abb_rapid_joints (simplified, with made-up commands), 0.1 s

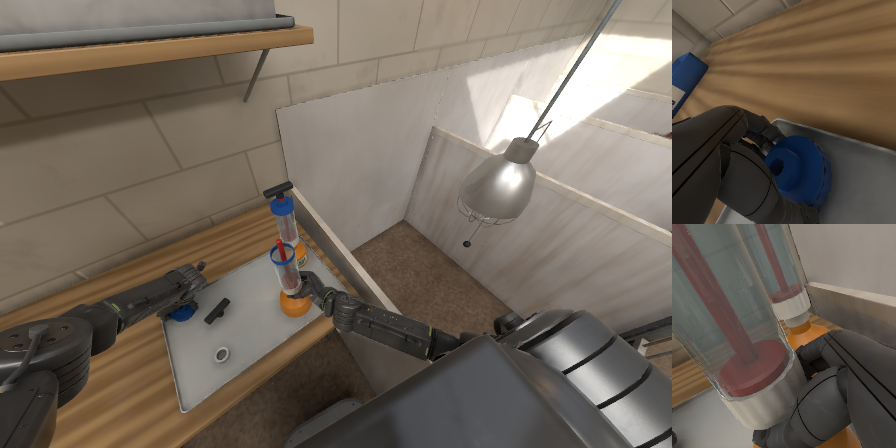R joints 1 27 -42 100 -33 -22 131, 479 -48 947, 41 80 -44, 89 -45 1, 35, tips 13 10 104, 18 59 105, 4 57 106, -10 59 102, -23 59 92. L joints 68 20 -118 49 58 -66 126, 588 286 870, 0 0 -100, -30 -95 0, 62, tips 13 -5 105, 18 -80 105, 3 -80 105, -11 -75 102, -23 -76 91. Torso joints 899. Base. Camera 127 -33 1570, 62 -28 -73, -41 -91 0
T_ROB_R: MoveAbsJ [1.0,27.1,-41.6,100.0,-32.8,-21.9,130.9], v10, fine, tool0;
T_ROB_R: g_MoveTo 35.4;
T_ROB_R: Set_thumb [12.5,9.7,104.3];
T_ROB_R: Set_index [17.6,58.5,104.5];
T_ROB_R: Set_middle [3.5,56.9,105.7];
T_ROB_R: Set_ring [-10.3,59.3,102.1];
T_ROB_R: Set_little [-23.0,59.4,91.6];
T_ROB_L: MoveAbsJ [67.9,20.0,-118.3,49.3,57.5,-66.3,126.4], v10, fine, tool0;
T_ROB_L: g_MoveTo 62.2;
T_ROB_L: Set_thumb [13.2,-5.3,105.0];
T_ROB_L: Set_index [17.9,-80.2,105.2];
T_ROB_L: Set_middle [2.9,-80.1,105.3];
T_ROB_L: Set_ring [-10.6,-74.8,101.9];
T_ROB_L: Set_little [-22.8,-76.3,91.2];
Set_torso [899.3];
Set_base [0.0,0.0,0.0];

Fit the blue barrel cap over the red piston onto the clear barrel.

T_ROB_R: MoveAbsJ [1.1,27.2,-41.7,100.0,-32.6,-22.0,130.9], v10, fine, tool0;
T_ROB_R: g_MoveTo 19.8;
T_ROB_R: Set_thumb [13.5,30.7,101.3];
T_ROB_R: Set_index [17.5,51.8,103.2];
T_ROB_R: Set_middle [3.5,50.9,103.7];
T_ROB_R: Set_ring [-10.4,56.8,101.7];
T_ROB_R: Set_little [-22.6,58.6,91.6];
T_ROB_L: MoveAbsJ [68.2,20.3,-118.3,50.0,57.5,-66.6,126.6], v30, fine, tool0;
T_ROB_L: g_MoveTo 47.7;
T_ROB_L: Set_thumb [15.1,-39.4,98.0];
T_ROB_L: Set_index [16.7,-56.7,104.6];
T_ROB_L: Set_middle [3.8,-67.7,104.5];
T_ROB_L: Set_ring [-10.6,-67.8,101.9];
T_ROB_L: Set_little [-22.8,-75.3,91.2];
